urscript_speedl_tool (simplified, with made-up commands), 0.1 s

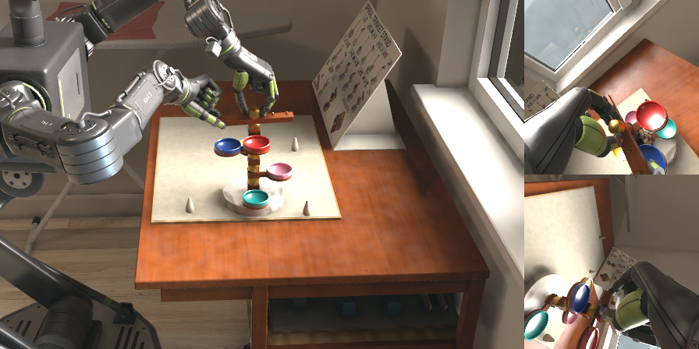R -76 766 1548, 74 67 11, -14 -1 99, 9, tips 17 30 124, 17 63 125, 7 45 62, -11 43 56, -22 42 51. L -2 745 1559, 0 100 1, -100 0 -3, 21, tips 15 -28 124, 24 -65 125, 6 -63 125, -10 -40 66, -22 -39 59. Base. Camera 982, 1 50 86, 100 -2 0

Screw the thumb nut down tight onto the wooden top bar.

right: speedl(in_tool([0.000, 0.000, 0.000, 0.00, 0.00, 0.00]), a=5)
right: rq_move(255)
right: set_thumb([0.000, 0.000, 0.000])
right: set_index([0.000, 0.000, 0.000])
right: set_middle([0.000, 0.000, 0.000])
right: set_ring([0.000, 0.000, 0.000])
right: set_little([0.000, 0.000, 0.000])
left: speedl(in_tool([-0.004, 0.003, 0.001, -0.02, -0.03, 1.89]), a=5)
left: rq_move(245)
left: set_thumb([0.001, -0.012, -0.006])
left: set_index([0.000, 0.000, 0.000])
left: set_middle([0.000, 0.011, -0.003])
left: set_ring([0.000, 0.000, 0.000])
left: set_little([0.000, 0.000, 0.000])
set_base([0.000, 0.000, 0.00])
